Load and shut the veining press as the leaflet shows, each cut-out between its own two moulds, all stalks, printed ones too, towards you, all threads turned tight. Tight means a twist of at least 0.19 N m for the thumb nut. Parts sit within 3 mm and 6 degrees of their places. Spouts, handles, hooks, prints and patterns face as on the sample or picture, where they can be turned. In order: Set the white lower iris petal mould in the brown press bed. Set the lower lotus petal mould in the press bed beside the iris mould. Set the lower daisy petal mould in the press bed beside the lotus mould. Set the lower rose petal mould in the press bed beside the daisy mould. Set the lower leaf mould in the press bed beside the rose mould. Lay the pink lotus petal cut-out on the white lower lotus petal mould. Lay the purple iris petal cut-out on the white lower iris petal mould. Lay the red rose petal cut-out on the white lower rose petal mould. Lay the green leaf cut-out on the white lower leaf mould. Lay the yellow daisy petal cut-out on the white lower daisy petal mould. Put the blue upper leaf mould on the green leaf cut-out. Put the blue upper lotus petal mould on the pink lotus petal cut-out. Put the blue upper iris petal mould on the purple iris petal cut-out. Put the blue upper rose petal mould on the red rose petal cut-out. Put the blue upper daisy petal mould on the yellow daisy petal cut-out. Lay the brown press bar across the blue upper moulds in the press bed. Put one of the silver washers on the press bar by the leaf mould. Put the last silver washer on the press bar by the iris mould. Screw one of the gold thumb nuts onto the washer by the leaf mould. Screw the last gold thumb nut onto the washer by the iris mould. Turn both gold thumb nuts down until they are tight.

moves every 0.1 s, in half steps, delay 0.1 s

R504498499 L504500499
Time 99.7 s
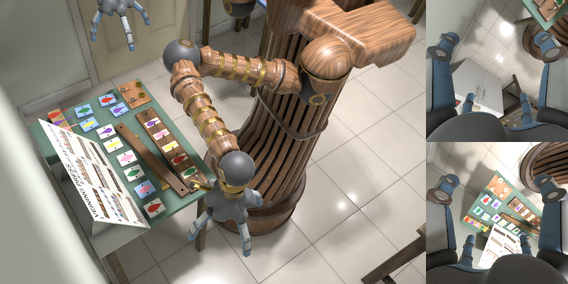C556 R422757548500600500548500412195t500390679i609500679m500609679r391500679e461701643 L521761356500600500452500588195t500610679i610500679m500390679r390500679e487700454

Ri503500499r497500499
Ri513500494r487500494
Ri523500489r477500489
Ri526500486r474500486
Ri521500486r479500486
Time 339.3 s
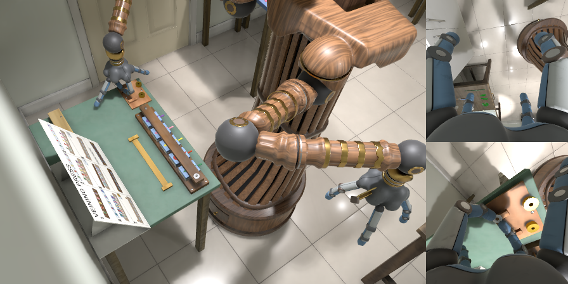C556 R413843545500600500571500429014t500484663i643500660m500518664r357500660e444718629 L625761368500600500405500532195t500610679i610500679m500390679r390500679e524695381

R500490502i499500500m500498498r501500500
R502478500i499500501r501500501e502484500
R502474500m500499499e501482498
R502478500e502484501
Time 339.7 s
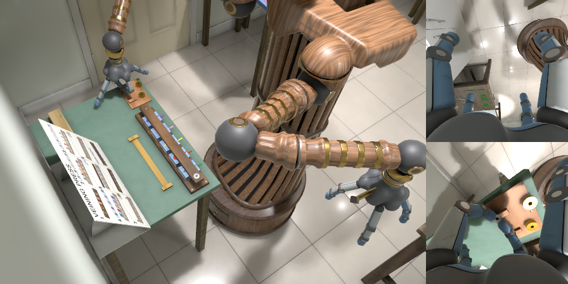C556 R412840545500600500571500429014t500483663i640500663m500517662r361500663e445715629 L625761368500600500405500532195t500610679i610500679m500390679r390500679e524696381

R502488501
R502496501i499500500r501500500
R502498500
hold
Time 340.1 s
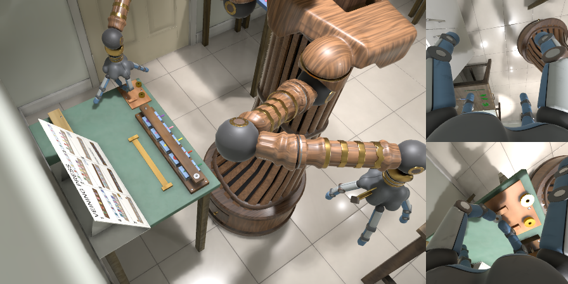C556 R413838546500600500571500429014t500483663i640500663m500517662r360500663e445714629 L625761368500600500405500532195t500610679i610500679m500390679r390500679e524696381

R502496500i497500502m500499500r503500502
R507484494498496500500
R515470486498488500500
R535462463500468500500
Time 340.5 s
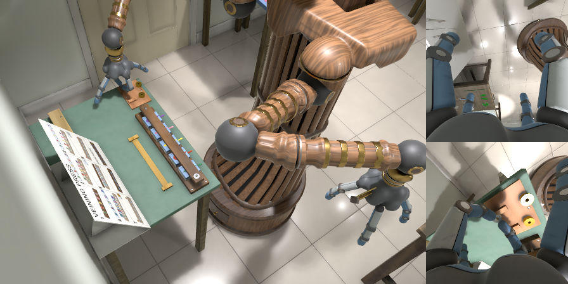C556 R413836545500600500572500431014t500483663i637500664m500517663r363500664e446712629 L625761368500600500405500532195t500610679i610500679m500390679r390500679e524696381

R554462438500448500500e480474459
R568470421500434500500e470478443
R576480413500426500500e464492434
R578490412500426500500e461504427
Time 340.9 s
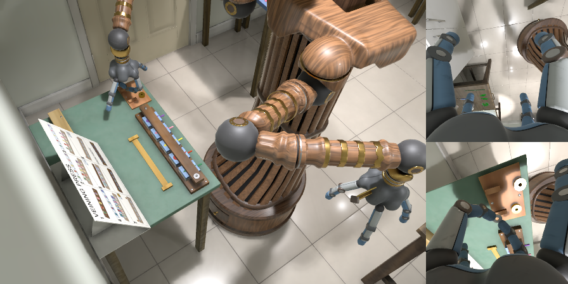C556 R425829530500600500594500466014t500483663i637500664m500517663r363500665e440707619 L625761368500600500405500532195t500610679i610500679m500390679r390500679e524696381

R573494417500430500500e462506423
R562496432500442498500
R548498448500456498500
R532500468498472499500
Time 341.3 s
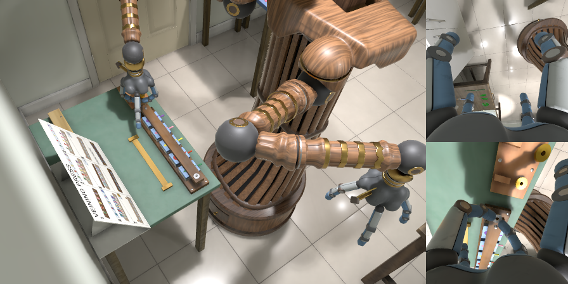C556 R439828514500600500599500514014t500483663i637500664m500517663r363500665e433709604 L625761367500600500405500532195t500610679i610500679m500390679r390500679e524696381

R518500481498484500500
R509498494500492500500
hold
hold
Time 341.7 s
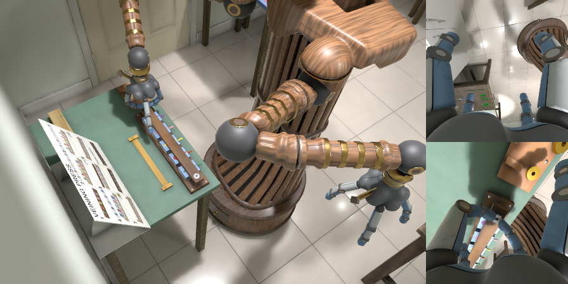C556 R443828510500600500597500526014t500483663i637500664m500517663r363500665e432709602 L625761368500600500405500532195t500610679i610500679m500390679r390500679e524696381

hold
hold
hold
R500500502
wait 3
R503502503
R503506503
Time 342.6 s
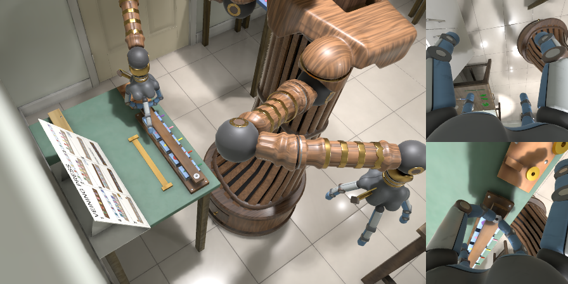C556 R443828510500600500597500526014t500483663i637500664m500517663r363500665e432709602 L625761368500600500405500532195t500610679i610500679m500390679r390500679e524696381

R502508501
R502508501
R502508501
R502508501
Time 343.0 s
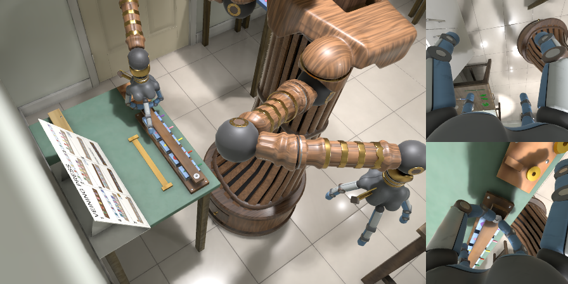C556 R443830510500600500597500526014t500483663i637500664m500517663r363500665e432711602 L625761368500600500405500532195t500610679i610500679m500390679r390500679e524696381

hold
hold
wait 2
Rm500500501
Rt500499500m500501500
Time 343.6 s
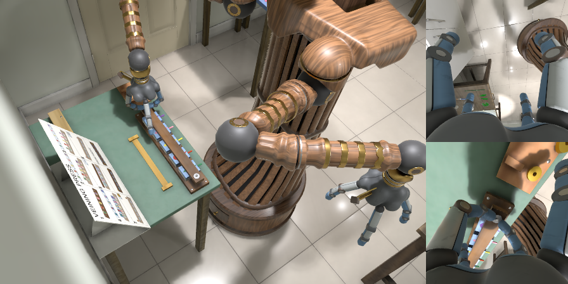C556 R443831510500600500597500526014t500483663i637500664m500517663r363500665e432712602 L625761368500600500405500532195t500610679i610500679m500390679r390500679e524696381

Rt500498500m500502500
Rt500497500m500503500
Rt500495500i502500499m500505500r498500499
Rt500493500i505500496m500508500r495500496
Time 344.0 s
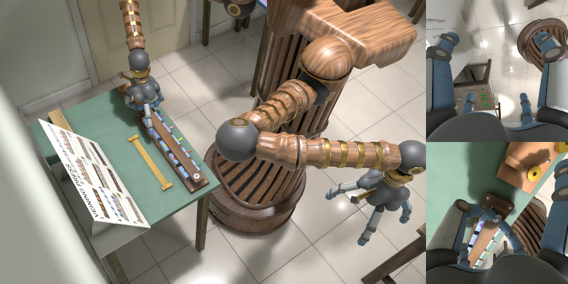C556 R443831510500600500597500526019t500480663i637500664m500519663r363500665e432712602 L625761368500600500405500532195t500610679i610500679m500390679r390500679e524696381

Rt500494500i506500495r493500495
Ri506500495r494500495
hold
R500490502i503500498r499500499e501490496
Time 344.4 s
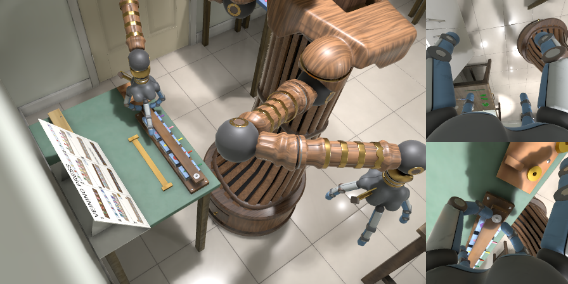C556 R443831510500600500597500526033t500474663i644500659m500526663r356500659e432712602 L625761368500600500405500532195t500610679i610500679m500390679r390500679e524696381

R500476502r496500496e504480499
R502466500e505478503
R502464500e505480505
R502474501r497500497e503486505
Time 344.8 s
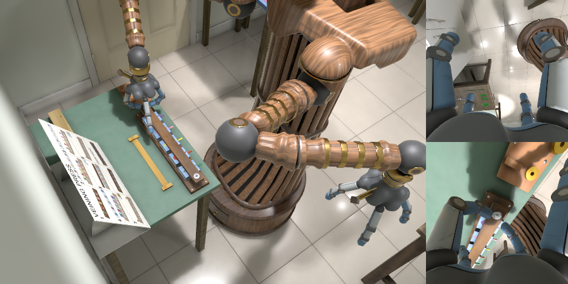C556 R443826510500600500597500526033t500474663i646500657m500526663r357500660e433707602 L625761368500600500405500532195t500610679i610500679m500390679r390500679e524696381

R500488502e500494502
Re499498496
Rr497500497
hold
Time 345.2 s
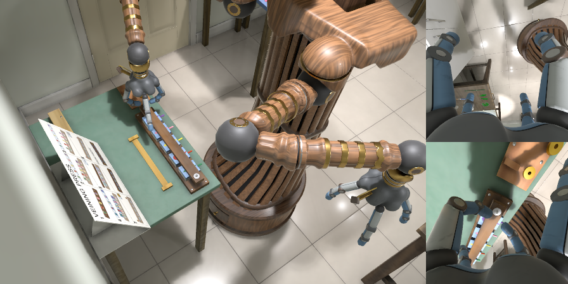C556 R443823510500600500597500526033t500474663i646500658m500526663r358500661e433705603 L625761368500600500405500532195t500610679i610500679m500390679r390500679e524696381

Rt500497503i498500501m500503503r498500498
Rt500479514i490500508m500521513r506500504
Rt500450519i478500514m500544518r518500511
Rt500434513i471500517m500565513r521500512
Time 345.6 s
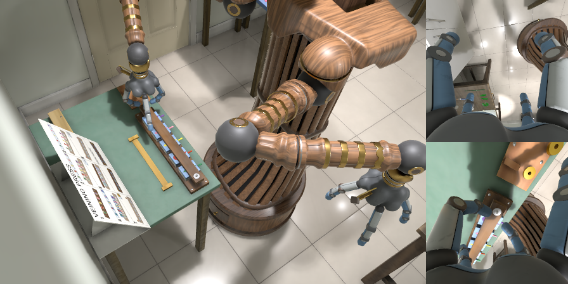C556 R443823510500600500597500526060t500460673i640500663m500539672r364500666e433705603 L625761368500600500405500532195t500610679i610500679m500390679r390500679e524696381

Rt500443501i474500513m500558503r522500510
Rt500466496i485500507m500540497r514500506
Rr508500503
hold
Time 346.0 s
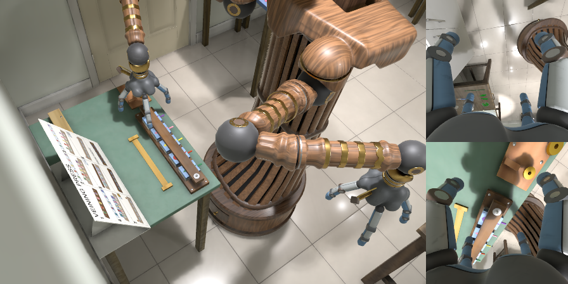C556 R443823510500600500597500526193t500392679i611500678m500605680r388500678e433705603 L625761368500600500405500532195t500610679i610500679m500390679r390500679e524696381

hold
hold
Rt500507501i494500501m500494501r505500501
Rt500529508i481500505m500481505r519500505
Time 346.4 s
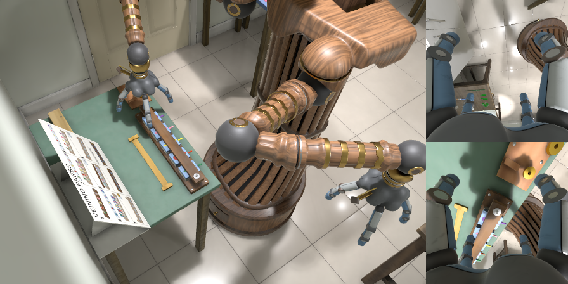C556 R443823510500600500597500526195t500390679i610500679m500609679r391500679e433705603 L625761368500600500405500532195t500610679i610500679m500390679r390500679e524696381

Rt500529507i481500505m500481505r519500505
Rt500529505i481500504m500481504r519500504
Rt500523502i481500503m500481503r519500503
Rt500519500i481500502m500481502r519500502
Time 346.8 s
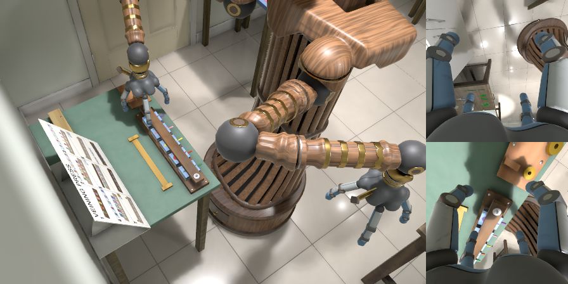C556 R443823510500600500597500526141t500426687i587500684m500586685r413500684e433705603 L625761368500600500405500532195t500610679i610500679m500390679r390500679e524696381

Rt500513499i481500501m500481501r519500501
Rt500509498i481500500m500481500r519500500
Rt500510497i481500499m500482499r519500499
Rt500510495i484500498m500487498r515500498
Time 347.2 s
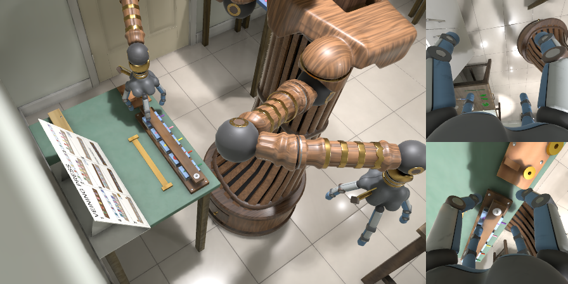C556 R443823510500600500597500526099t500444686i563500685m500562686r437500686e433705603 L625761368500600500405500532195t500610679i610500679m500390679r390500679e524696381

Rt500510495i489500498m500491498r511500498
Rt500508495i492500497m500494497r507500497
R500496502t500511498i482500495m500479495r519500495
R499484506500502500500t500514499i483500496m500481495r518500496
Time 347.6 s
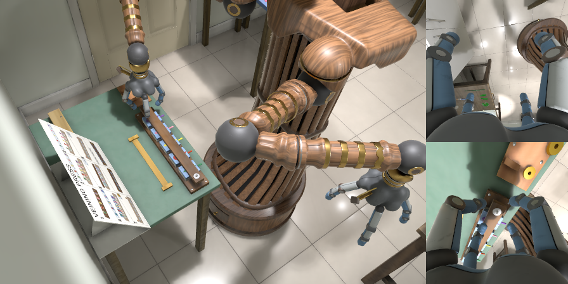C556 R443823510500600500597500526073t500457679i548500682m500549683r451500683e434705603 L625761368500600500405500532195t500610679i610500679m500390679r390500679e524696381

R498470517500506500500r513500497
R488470548498516500500i492500499m500493499r508500499
R477480579498528500500t500503499i493500498m500493498r507500498e540478577
R470504603500534500500t500509496i485500494m500484494r515500494e546488586
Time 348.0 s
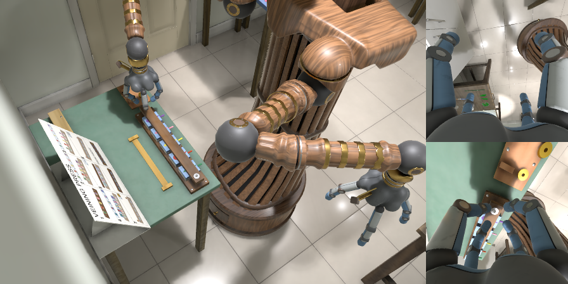C556 R441818517500600500599500517043t500470679i532500679m500532679r468500679e440700614 L625761367500600500405500532195t500610679i610500679m500390679r390500679e524696381

R471528605500536500500t500501500i499500500m500499500r501500500e543506580
R478550581500528500500
R485562553500518500500t500496502
R494558526502510500500
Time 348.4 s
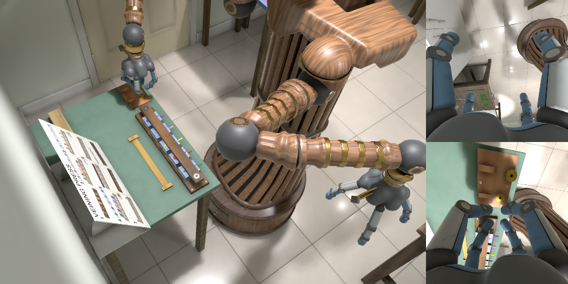C556 R435826537500600499600500494037t500472678i528500678m500528678r472500678e446705628 L626761368500600500405500532195t500610679i610500679m500390679r390500679e524696381

R498540511
R500518502
R502504501500500502500
hold
